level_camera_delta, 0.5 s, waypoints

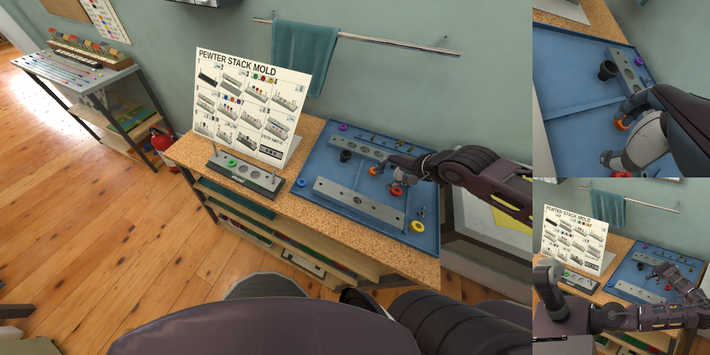R 354 440 304, -1 100 -1, -9 1 100, 40, tips 12 13 104, 20 65 105, 5 66 105, -9 34 55, -18 33 50. Base. Camera 508, 0 82 57, 100 0 0

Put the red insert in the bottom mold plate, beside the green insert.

R567523488500499499501t500499500i500500500m500499500r500500500l500500500 B500500500
